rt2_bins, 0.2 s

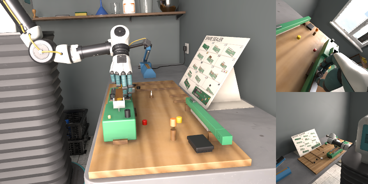R 461 -355 93, -1 1 -100, -10 -99 -1, 16, tips 14 30 124, 24 63 125, 7 61 126, -11 43 56, -22 42 51. Base. Camera 378 -1151 315, 15 95 -27, 99 -17 -5

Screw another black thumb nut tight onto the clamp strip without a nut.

0 127 128 129 127 128 214 185 128 127 128 128 128 128 128 134 128 128 127 131 128 126 132 128 128 128
